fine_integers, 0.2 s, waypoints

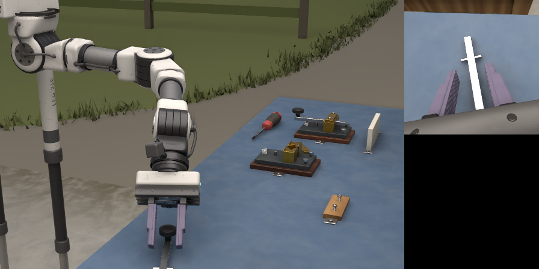R 896 -410 886, 33 -65 -68, -89 -45 0, 36. Base. Camera 1394 -1187 1375, -46 83 -31, 88 48 0
89643,-41048,88609,21768,-13374,9472,3615,0,0,0

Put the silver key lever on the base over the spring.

89782,-41398,87428,21770,-13383,9472,3615,-1,0,0
